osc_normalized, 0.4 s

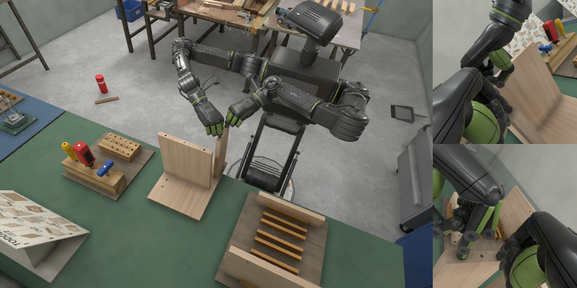R 419 -205 1097, 13 33 -93, 48 80 35, 0, tips 21 44 80, 18 46 124, 6 43 75, -10 40 66, -23 38 59. L 350 -196 1096, 29 -29 -91, -81 44 -39, 0, tips 21 -44 80, 16 -52 126, 6 -43 74, -10 -40 66, -22 -39 59. Base. Camera 991 -1 1778, -60 -22 -77, -41 91 6

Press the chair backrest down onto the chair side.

[-0.039, 0.010, -0.102, -0.027, 0.030, 0.018, 1.00, 0.000, 0.000, 0.000, -0.002, 0.012, 0.003, 0.000, 0.000, 0.000, 0.000, 0.000, 0.000, 0.000, 0.000, 0.000, -0.022, 0.009, -0.132, 0.058, 0.056, -0.010, 1.00, 0.000, 0.000, 0.000, 0.005, 0.016, -0.007, 0.000, 0.000, 0.000, 0.000, 0.000, 0.000, 0.000, 0.000, 0.000, 0.000, 0.000, 0.000]
